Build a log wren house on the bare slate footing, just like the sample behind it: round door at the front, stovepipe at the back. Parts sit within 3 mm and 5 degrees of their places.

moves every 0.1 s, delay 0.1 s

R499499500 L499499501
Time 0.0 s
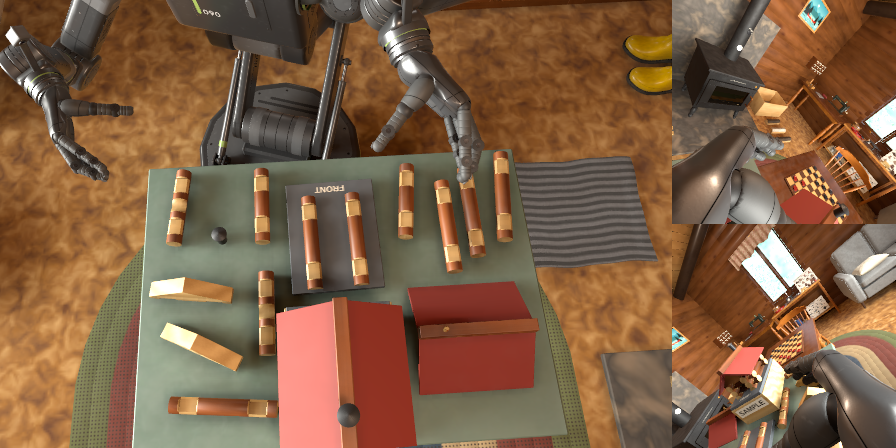C569 R413703370595518476477496403096t515488623i521606624m504606625r487607622l472604602e359759451 L534657336467529410405491531096t515512623i521394624m504394625r487393622l472396602e587662429

R500495501e492492504 L499495501e500494503
R500487502499500500500e481476511 L500487503499500500500e499482509
R499478503e475461516 L500477504e497469513
R499474503e477456515 L499473504e496462513
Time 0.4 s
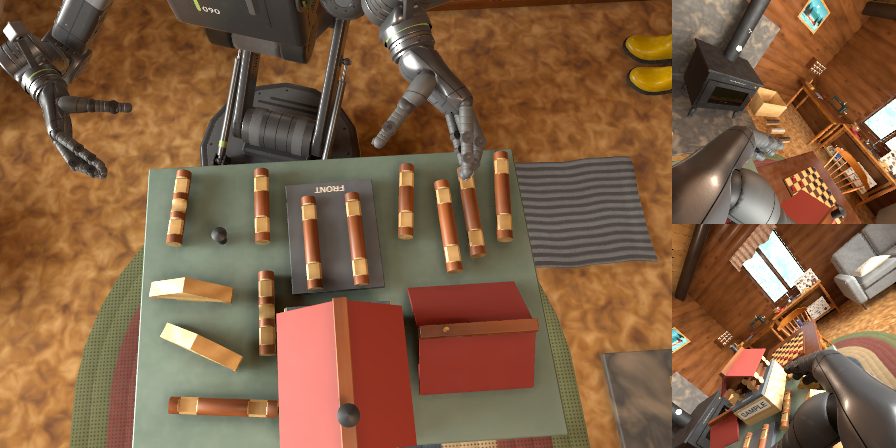C569 R413699370595518476477495403096t515488623i521606624m504606625r487607622l472604602e355755453 L534653336467528410405491531096t515512623i521394624m504394625r487393622l472396602e586659430

R499474501e480456512 L499473501e495461511
R499478499e484460510 L499478498e495465508
R499484498e488464512 L499484497501500500500e497470505
R499493498501500500500e491472513 L499492497e498478502
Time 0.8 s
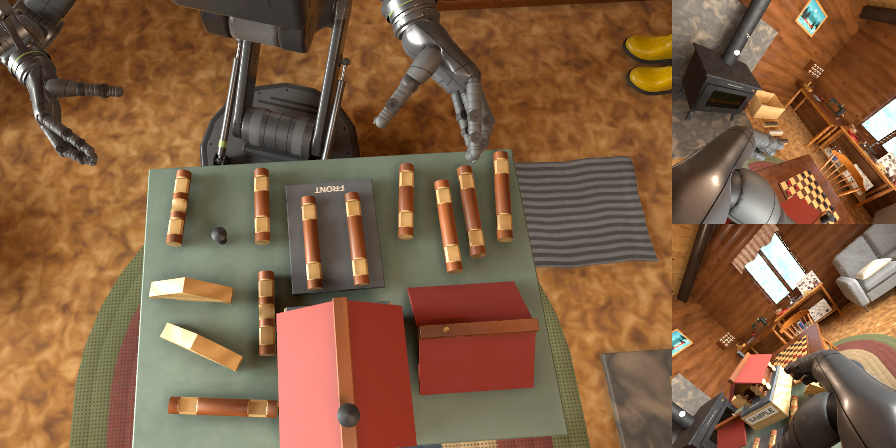C569 R413689371595518476477495403096t515488623i521606624m504606625r487607622l472604602e346737458 L534643337467528410405491531096t515512623i521394624m504394625r487393622l472396602e585643435

R499499499e494485508 L499498498e499489501
R499501499e497496502 L499501499e499498500
hold
hold
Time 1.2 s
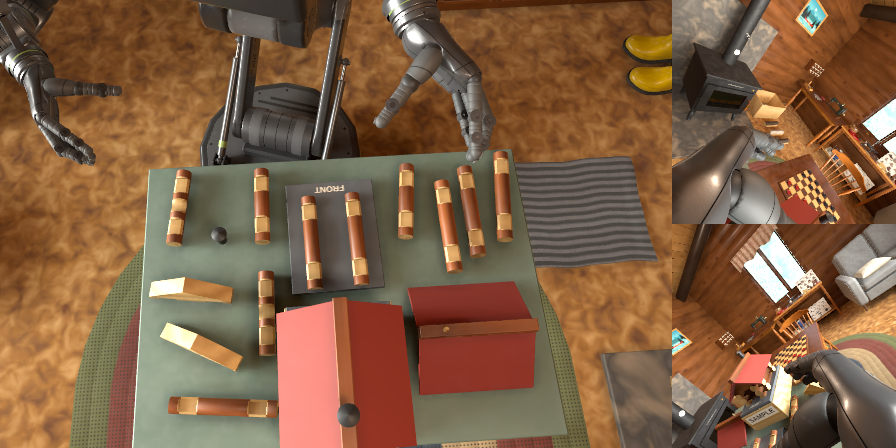C569 R413689370595519476477496403096t515488623i521606624m504606625r487607622l472604602e343729461 L533642336467528410406491531096t515512623i521394624m504394625r487393622l472396602e584637435

hold
B500498504
B501495513
B502490526
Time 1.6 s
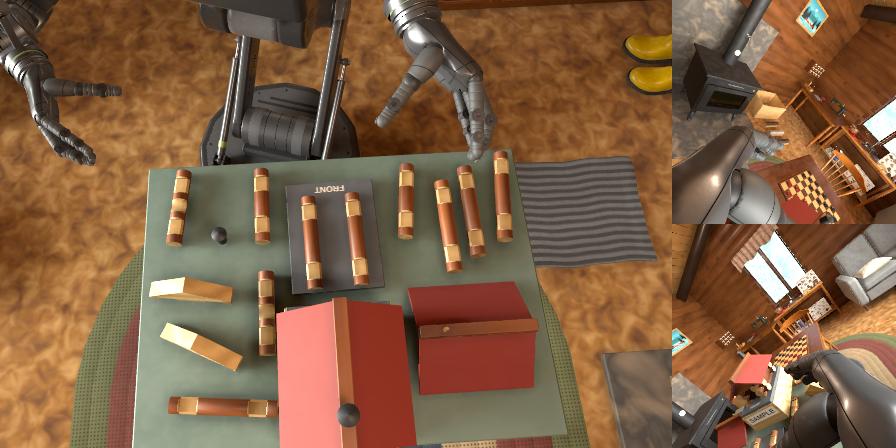C569 R413688370596519477477496403096t515488623i521606624m504606625r487607622l472604602e343729461 L534642337468528410405491531096t515512623i521394624m504394625r487393622l472396602e584637436

B503485538
R497500500 B503481549
B504478558
B505475565
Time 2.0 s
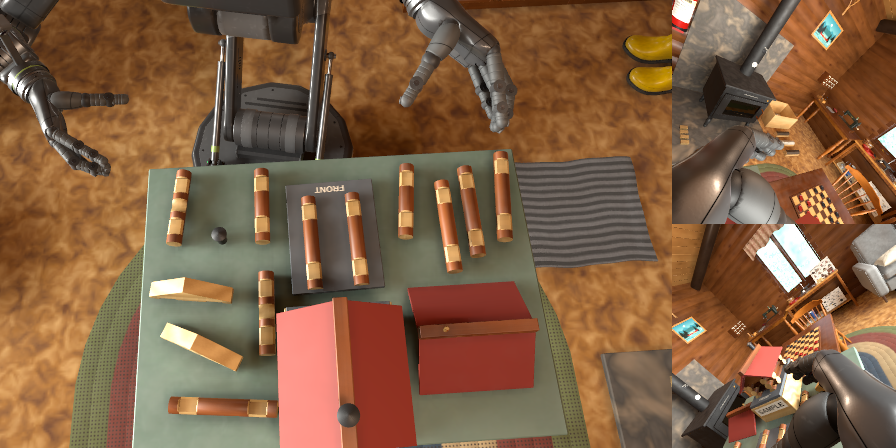C569 R419689365598519489489496401096t515488623i521606624m504606625r487607622l472604602e339729449 L543642347479528406402491519096t515512623i521394624m504394625r487393622l472396602e581637449

B506472572
B506471576
B507470579
B507469579
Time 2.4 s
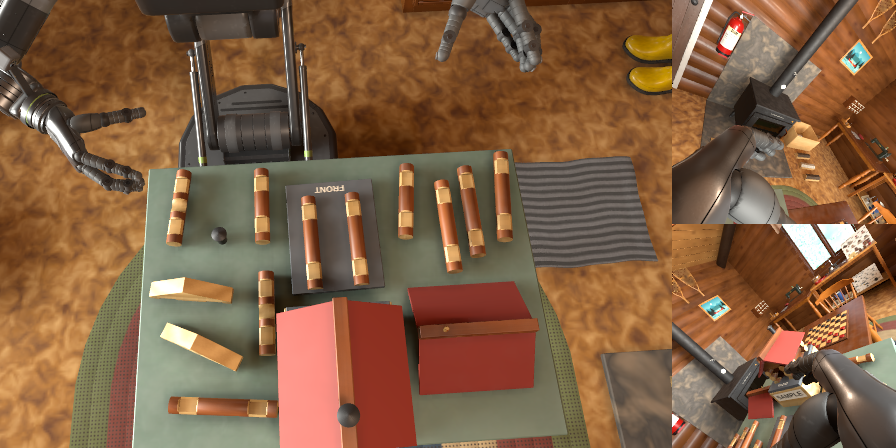C569 R430688358598519510511496401096t515488623i521606624m504606625r487607622l472604602e334729424 L555642367500528404400491498096t515512623i521394624m504394625r487393622l472396602e571638474

B506470577
B506473572
B506475567
B505477558
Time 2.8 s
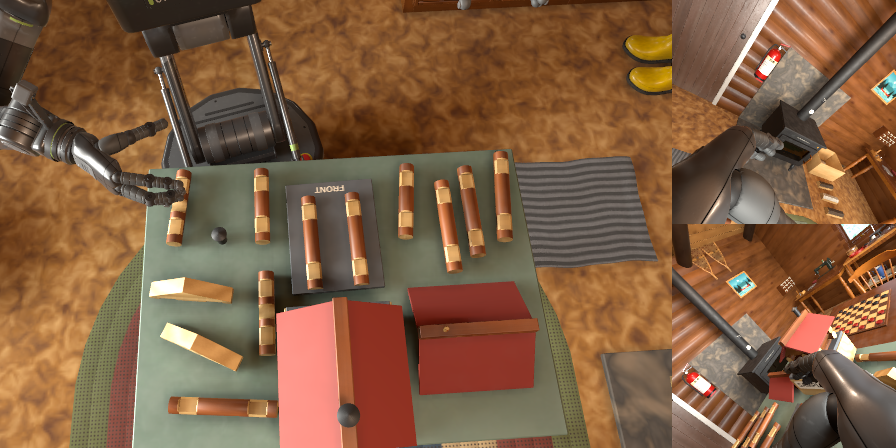C569 R443688354593518532533496406096t515488623i521606624m504606625r487607622l472604602e335729396 L563642391521528406403491476096t515512623i521394624m504394625r487393622l472396602e554638499

B503481548
B502485539
B502490527
B501494515
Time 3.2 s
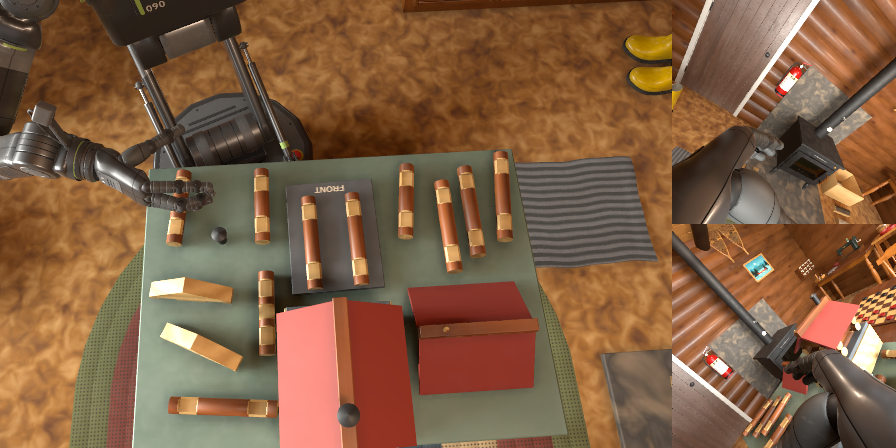C569 R451689353588518544545496411096t515488623i521606624m504606625r487607622l472604602e339729378 L565642405534528410408491463096t515512623i521394624m504394625r487393622l472396602e540638513

hold
hold
hold
hold
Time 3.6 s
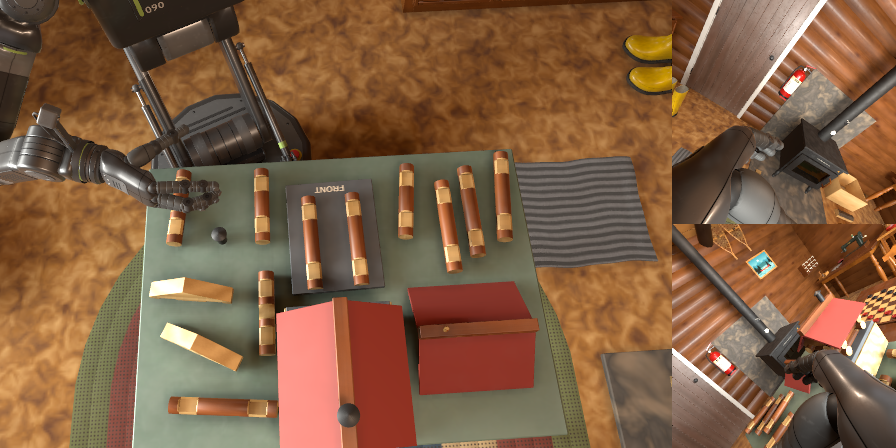C569 R452688353587519545547496412096t515488623i521606624m504606625r487607622l472604602e340729375 L565642407535528411408491461096t515512623i521394624m504394625r487393622l472396602e538637515

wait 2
Lr500502500
Li501500500m501500500r500520501l501508504
Li502500500m502500500r501552487l503537506
Lr502563458l507561486
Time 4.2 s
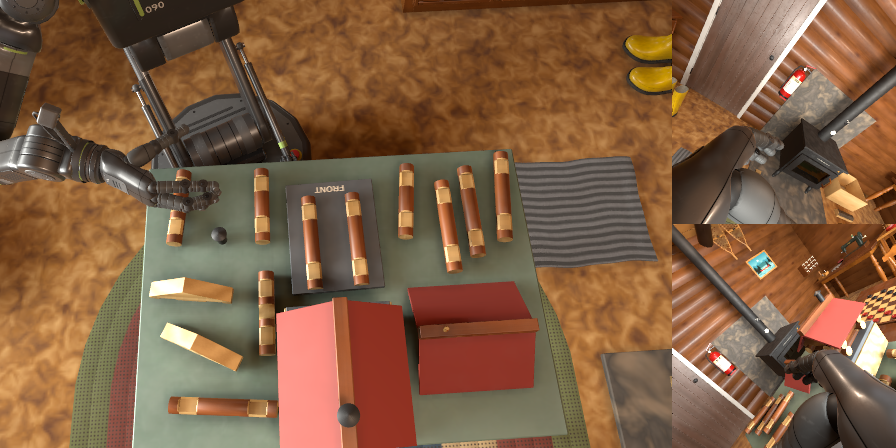C569 R452688353587519545547496412096t515488623i521606624m504606625r487607622l472604602e340729375 L565642407535528411408491461096t515512623i522395624m504394625r487406623l472400605e538637515

Li502500500r502543447l506554460
Lr502515460l505528455
Lr501501486l501504473
Lr500500498l500500491
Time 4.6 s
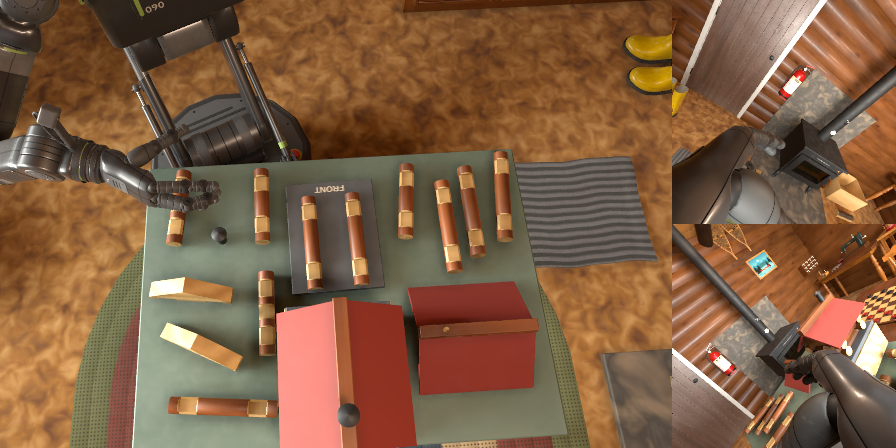C569 R452688353587519545547496412096t515488623i521606624m504606625r487607622l472604602e340729375 L565642407535528411408491461096t515512623i524395624m506394625r490460570l479462567e538637515

Lr500500498
L499501499500501501500l500500498
L499506497499502504500
L498512495497504509500r500500498l500500498e503507502
L496518492495506514500l500500498e504510503
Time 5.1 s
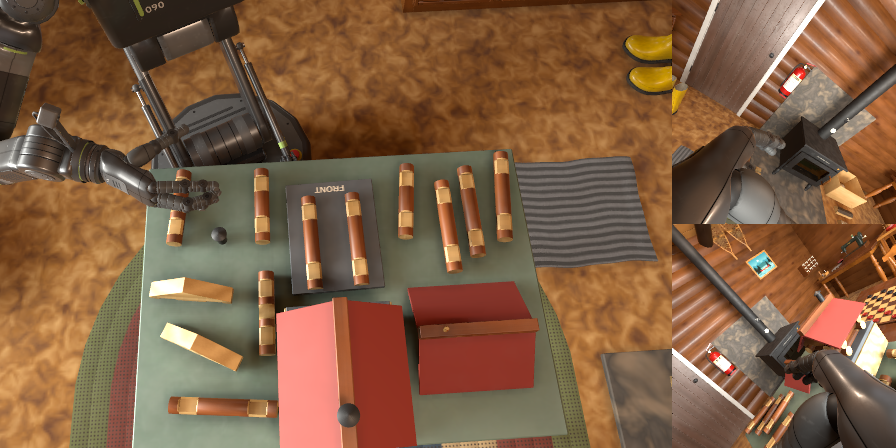C569 R452688353587519545547496412096t515488623i521606624m504606625r487607622l472604602e340729375 L565643406533529410408488462096t515512623i524395624m506394625r490460567l479461562e538639515

L492522490493507518500e507514503
L488527487491509523500e510520502
L483528483489511528500e511524502
L478528480487513533500e512528502
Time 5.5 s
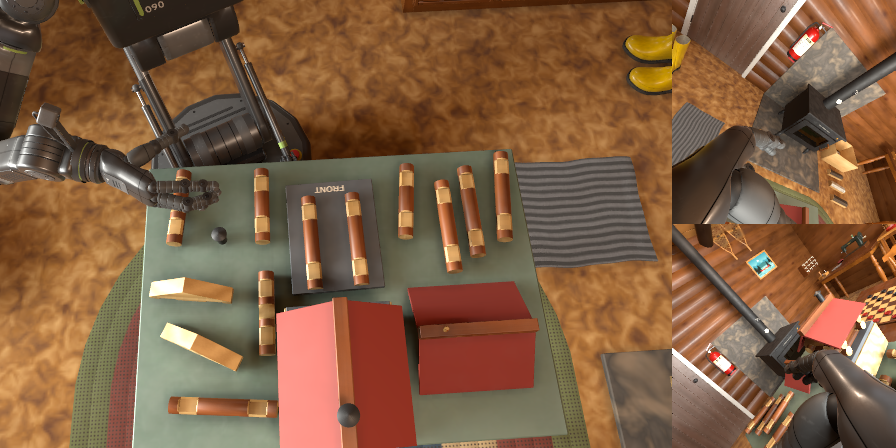C569 R452688353587519545547496412096t515488623i521606624m504606625r487607622l472604602e340729375 L561653402516526405411461474096t515512623i524395624m506394625r490460566l478461560e541644516

L472524479484514538500e512531501
L466518478481514542500e513535499
L461511477479514547500e514540495
L461501476478513551500e514540491
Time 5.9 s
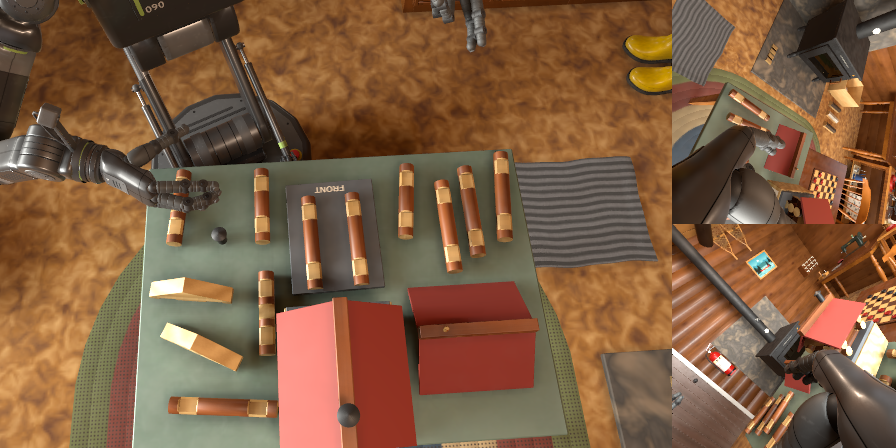C569 R452688353587519545547496412096t515488623i521606624m504606625r487607622l472604602e340729375 L549662393489504401443418503096t515512623i524395624m506394625r490460566l478461560e546657516

L463491477477513555500
L470482479477511558500
L478477480478510561500
L488476481480509564500e510545474
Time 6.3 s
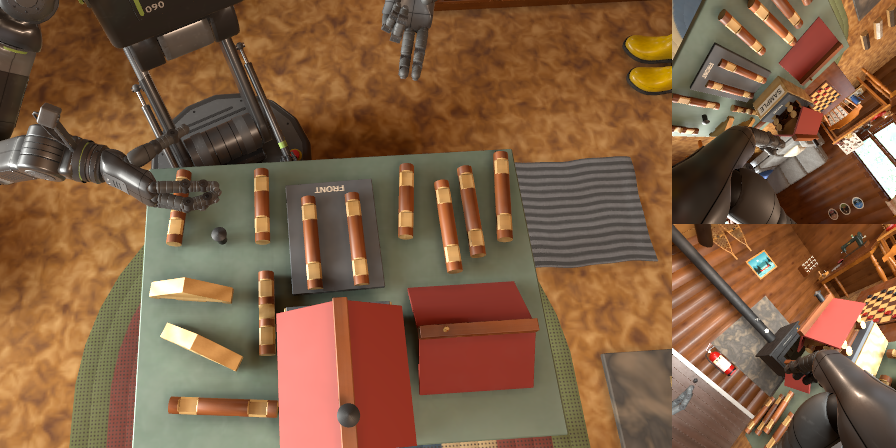C569 R452688353587519545547496412096t515488623i521606624m504606625r487607622l472604602e340729375 L534658385487460409520409537096t515512623i524395624m506394625r490460566l478461560e552674511

L498480480483507565500e507540469
L506487477487506566500e506540467
L510498473491505566500e504539462
L511513468497505566500e501536458
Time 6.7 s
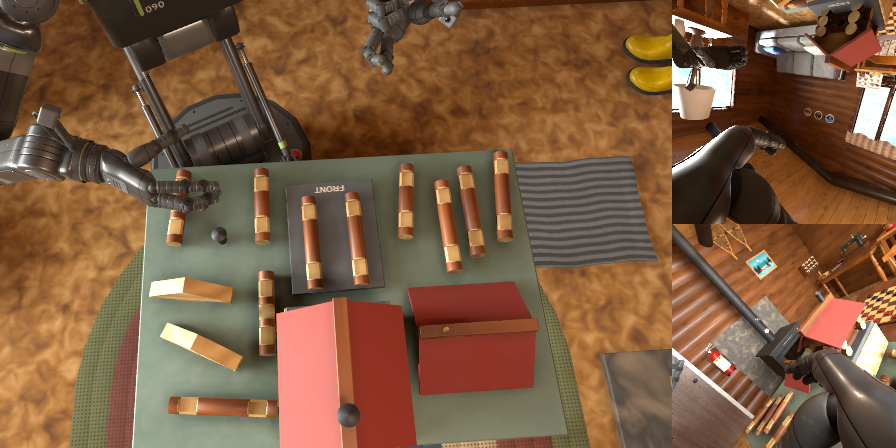C569 R452688353587519545547496412096t515488623i521606624m504606625r487607622l472604602e340729375 L534649377528445421584475547096t515512623i524395624m506394625r490460566l478461560e555691499

L506526464502504563500e498532456
L497539462507504559500e495529455
L486548461513504556500
L474554463517504550500
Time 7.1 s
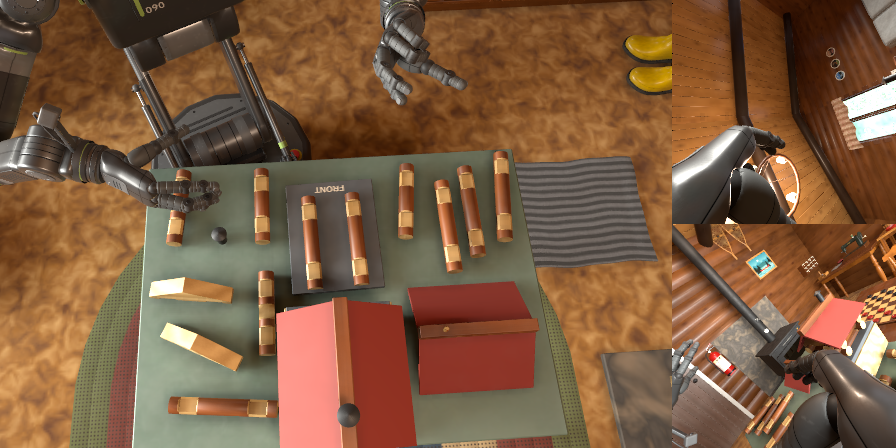C569 R452689352587519545547496412096t515488623i521606624m504606625r487607622l472604602e340729375 L538662362557489418573553543096t515512623i524395624m506394625r490460566l478461560e555705481

L462557467520504544500e490514456
L452557474523504539500e489510458
L446555482525505533500e489506460
L444551491525505527500e489505464
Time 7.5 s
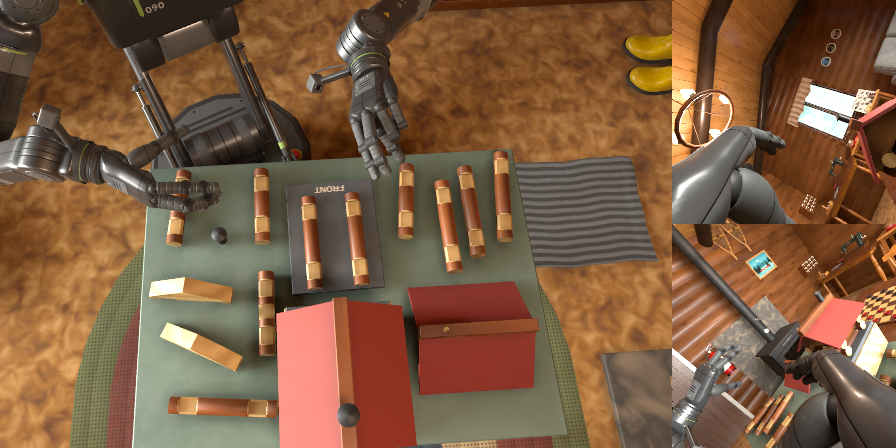C569 R452689352587519545547496412096t515488623i521606624m504606625r487607622l472604602e340729375 L523688348540547421531574560096t515512623i524395624m506394625r490460566l478461560e550712462

L446545498525504521500e488502467
L449538504523504517500e488500471
L455532508521504513500e490499475
L463527511518504509500e491500479
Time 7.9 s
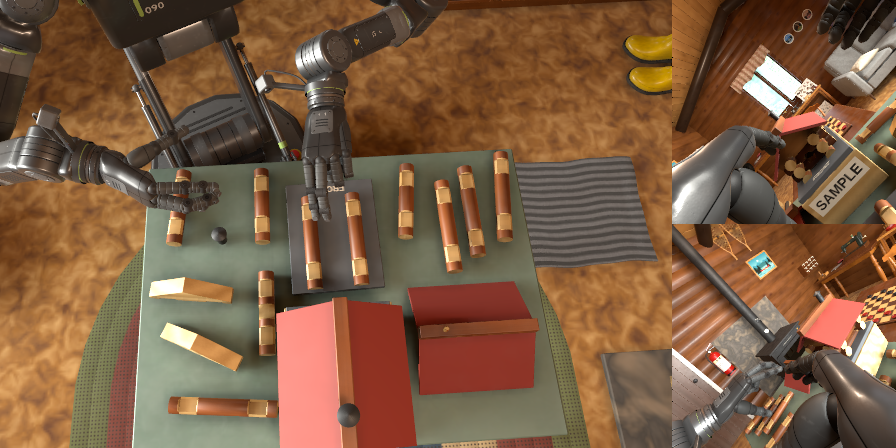C569 R452688352587519545547496412096t515488623i521606624m504606625r487607622l472604602e340729375 L499709346514581443513555582096t515512623i524395624m506394625r490460566l478461560e545713448

L470520511515503506500e492499483
L477514509511502504500e494498487
L486507507507502502500
L493504505504501501500
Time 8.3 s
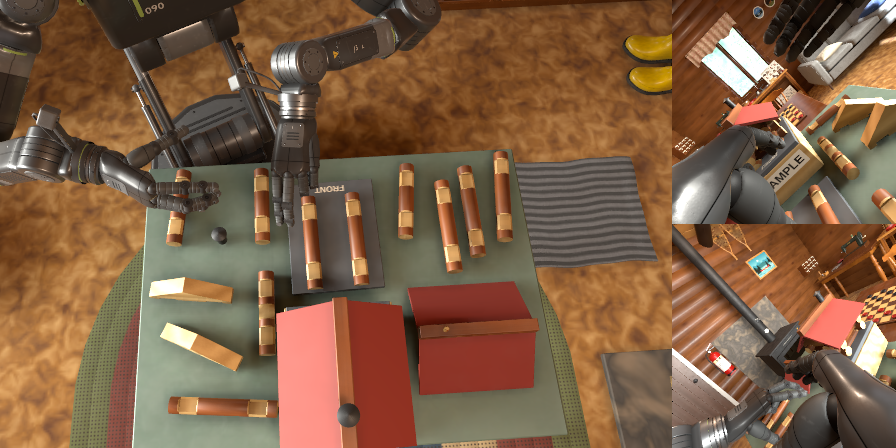C569 R452689352587518545547496412096t515488623i521606624m504606625r487607622l472604602e340729375 L485719351503593463512537592096t515512623i524395624m506394625r490460566l478461560e542713441

hold
hold
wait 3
L501497501
hold
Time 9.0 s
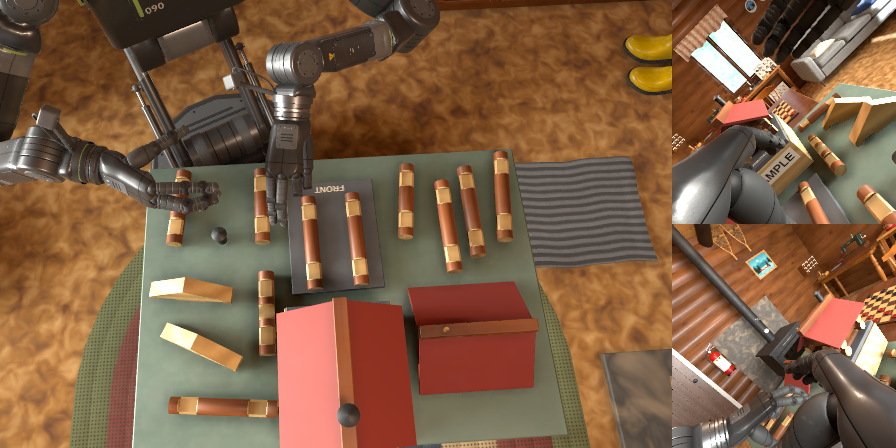C569 R452689352587518545547496412096t515488623i521606624m504606625r487607622l472604602e340729375 L483721352502594466513533593096t515512623i524395624m506394625r490460566l478461560e541713440

hold
L500499502
hold
Lt500498501i500505501m500502500
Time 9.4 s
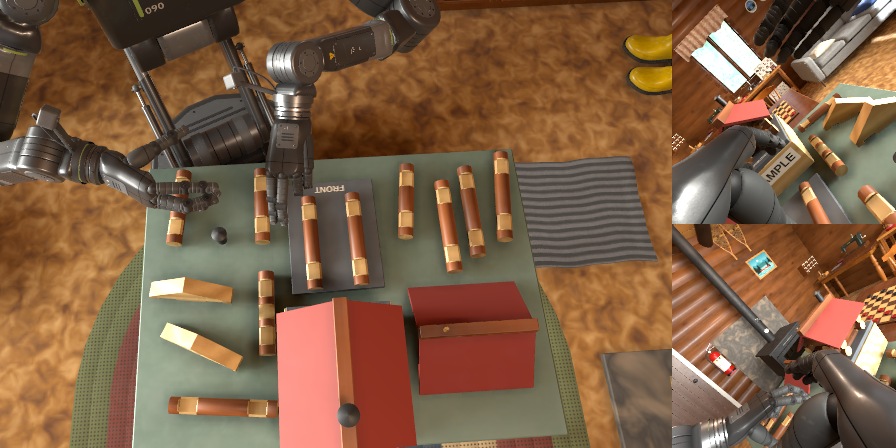C569 R452689352587518545547496412096t515488623i521606624m504606625r487607622l472604602e340729375 L483720352502594466513533593096t515512623i524395624m506394625r490460566l478461560e541712440

L499501502500503499500t500493501i500511501m500508500
L497504504499507498500t500489501i500514501m500512500
L496507506499512497500t500488501i500512500m500512500
L495509507500516496500t500488500i500511500m500512500
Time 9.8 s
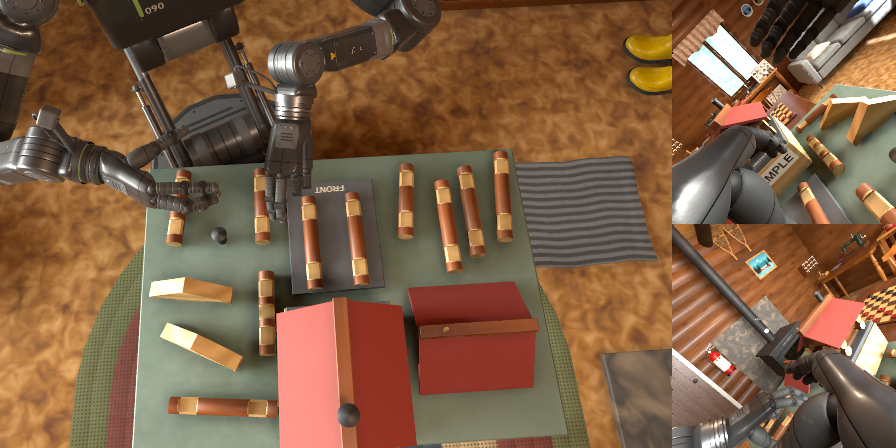C569 R452689352587518545547496412096t515488623i521606624m504606625r487607622l472604602e340729375 L483721353502594466517534593087t515505624i524405626m506401625r490460566l478461560e542713441

L494511508500517495500t500488500i500511500m500512500
L493512508500518495500t500488500i500511500m500512500
L493512508500519495500t500488500i500504500m500512500
L494511508499519495500t500491500i500505500m500505500
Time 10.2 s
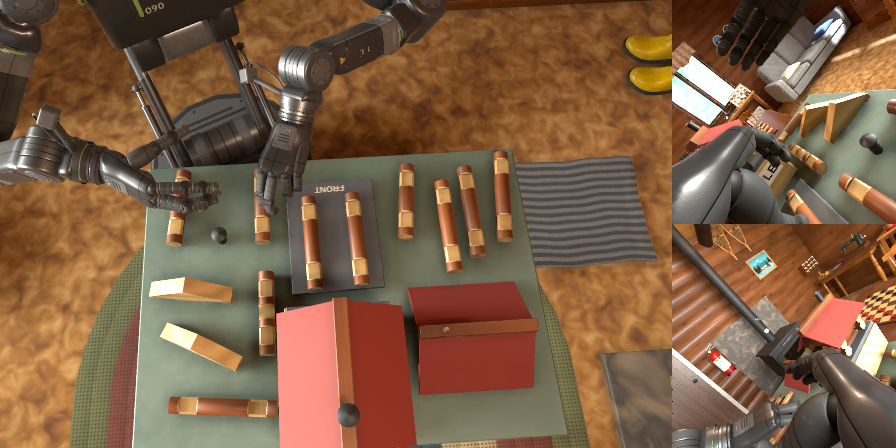C569 R452689352587518545547496412096t515488623i521606624m504606625r487607622l472604602e340729375 L480726356500594465541532585057t515491624i524419626m506416625r490460566l478461560e545711445

L493511508499518495500t500497500m500505500
L493511508500518496500t500498500
L493511508500519496500t500496499i500503499m500504499
L494512508500519495500t500499500i500501500m500501500
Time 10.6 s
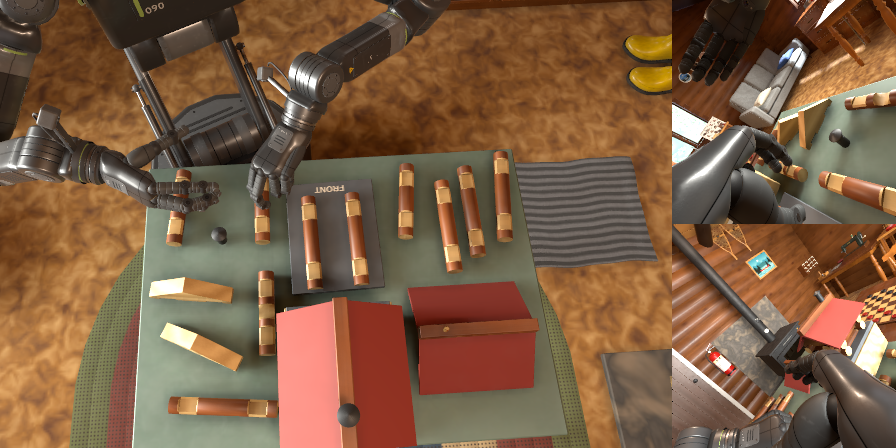C569 R452689352587518545547496412096t515488623i521606624m504606625r487607622l472604602e340729375 L477731359497594465565528570044t515483625i524424626m506424625r490460566l478461560e547709447

L493512508500519495500
L493512508500519495500t500501500
L493511509499518495500
L493511508499518495500
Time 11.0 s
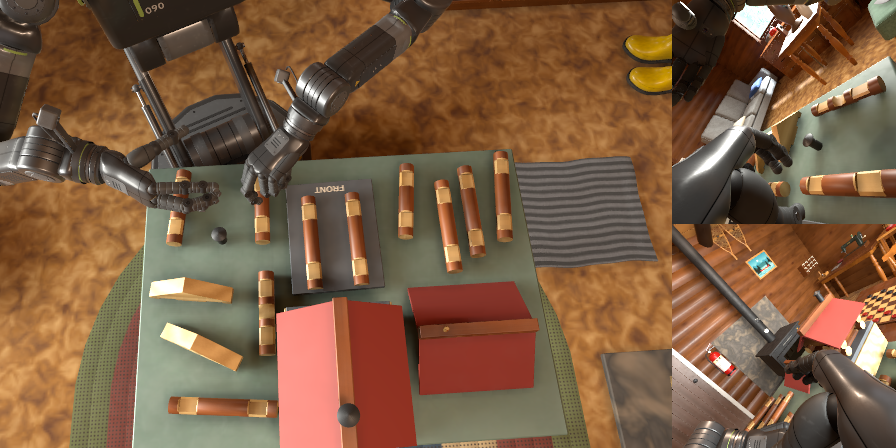C569 R452689352587518545547496412096t515488623i521606624m504606625r487607622l472604602e340729375 L474737362494594466584523550042t515482624i524425626m506425625r490460566l478461560e547707447

L493512508500519495500
L493512508500519495500
L493512508500518495500
L493511507500516495500
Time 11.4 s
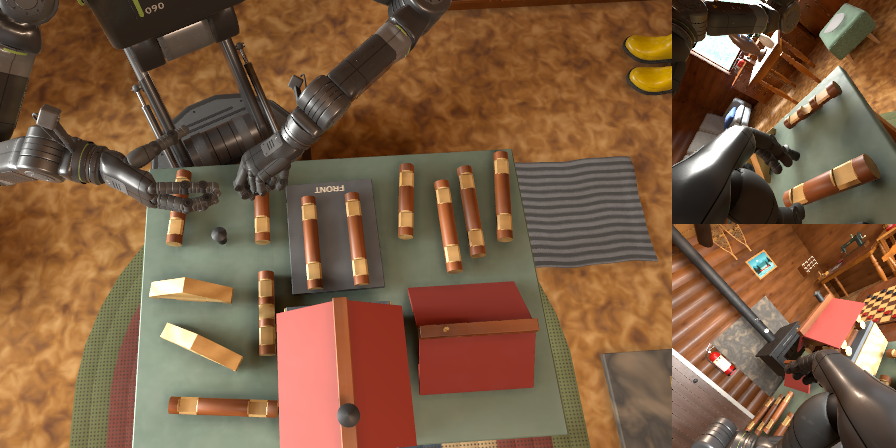C569 R452689352587518545547496412096t515488623i521606624m504606625r487607622l472604602e340729375 L471742365492594467595516525041t515482624i524425626m506425625r490460566l478461560e546708444

L496512505500512497500e496500494
L498511504500508498500
L499507502
L499503502
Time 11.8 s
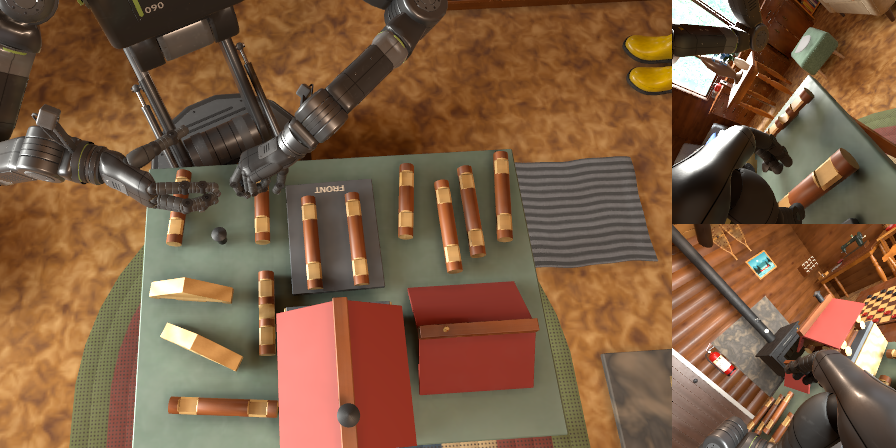C569 R452689352587518545547496412096t515488623i521606624m504606625r487607622l472604602e340729375 L469747367491595469599511507041t515482624i524425626m506425625r490460566l478461560e544708442

hold
hold
L500505498
L500511495499501500500
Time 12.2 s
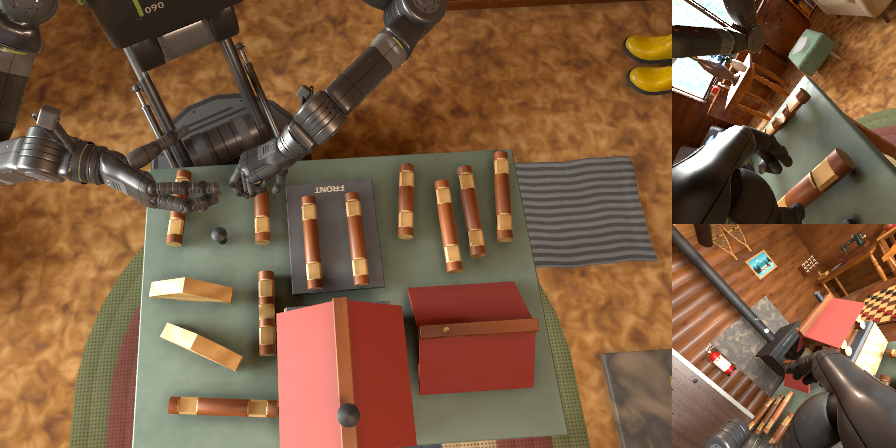C569 R452689352587518545547496412096t515488623i521606624m504606625r487607622l472604602e340729375 L469748367491595469599511506041t515482624i524425626m506425625r490460566l478461560e544709442

L499516494
L498517494
L498515495
L499511497
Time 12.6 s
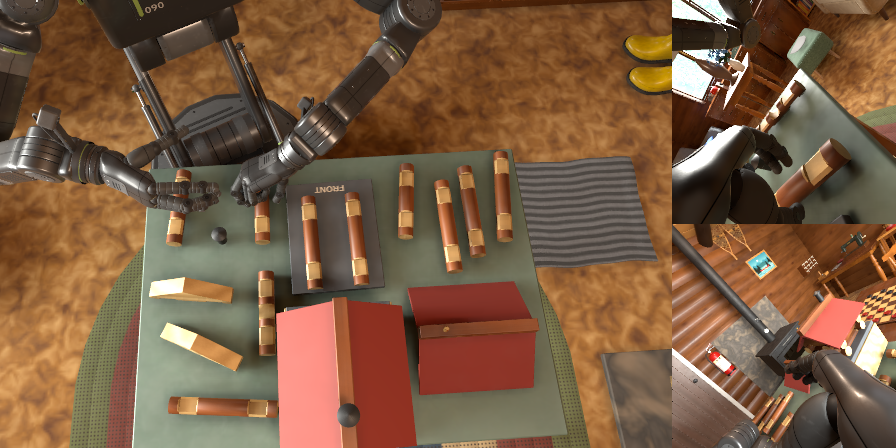C569 R452689352587518545547496412096t515488623i521606624m504606625r487607622l472604602e340729375 L469755364491594468599511505041t515482624i524425626m506425625r490460566l478461560e542712440

L500505499
hold
L500499501
hold
Lt500498500i500504500m500503500
Lt500495500i500506500m500505500
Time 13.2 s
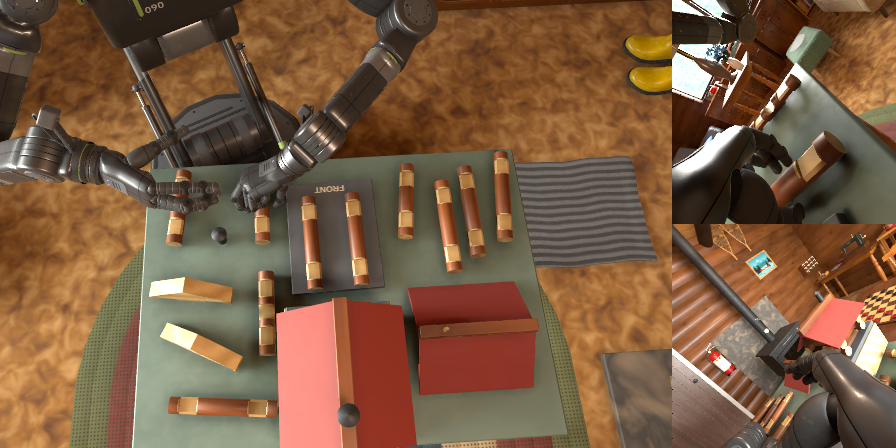C569 R452689352587518545547496412096t515488623i521606624m504606625r487607622l472604602e340729375 L468758363491594468599511505041t515482624i524425626m506425625r490460566l478461560e541714440

Li500506500
Lt500496500i500506500m501505500
Lt500497500i500506500m501505500
Lt500497500i500506500m500505500
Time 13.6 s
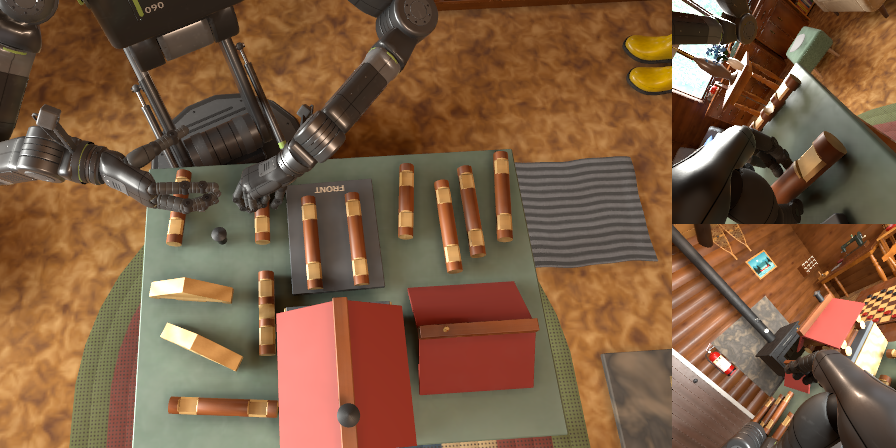C569 R452689352587518545547496412096t515488623i521606624m504606625r487607622l472604602e340729375 L468758363491594468599511505031t515477624i524432626m506430625r490460566l478461560e541714440

Lt500497500i500506500m500505500
Lt500501500i500501499m500505500
Lt500494499i499504499m500503499
Lt501485497i499507498m499505498r500500497l501500497
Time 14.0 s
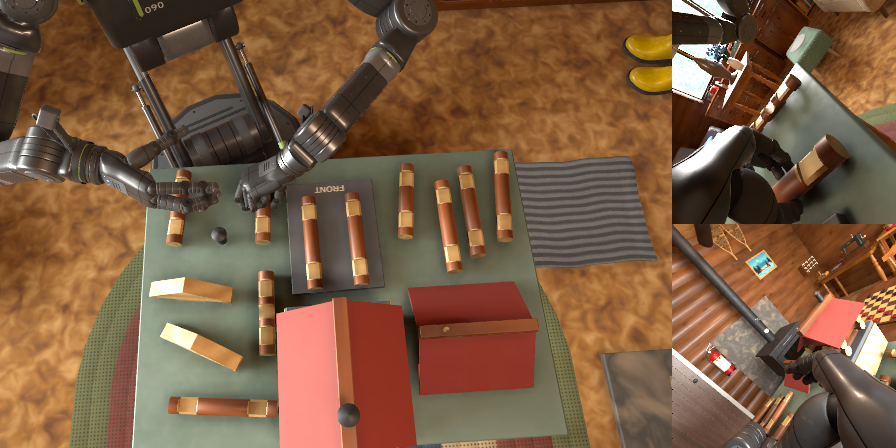C569 R452689352587518545547496412096t515488623i521606624m504606625r487607622l472604602e340729375 L468758363491594468599511505026t515477625i524436626m507435626r490460566l478461560e541714440

L500497501t502479494i498509497m499506496
L500487502t502480495m500507497r500500497
L501477502500499500500t502480495i498511497m500509497r500500497l501499497
L506473499500493500500i499512497r500500497
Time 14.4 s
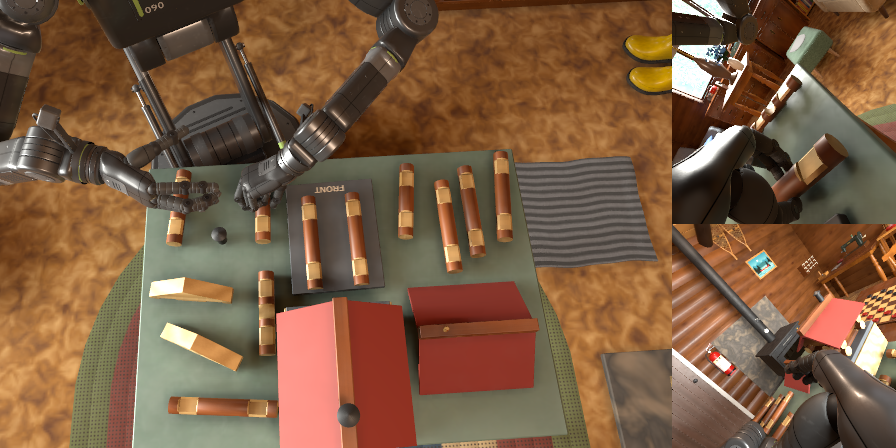C569 R452689352587518545547496412096t515488623i521606624m504606625r487607622l472604602e340729375 L468756363491594468599511505024t515475624i523436625m506435625r490460563l479461557e541713440

L510476494500487500500r500500497
L514484489500483500500r500500497l500500498
L515493487500481500500
L515497486500480500500r500499498l500500498
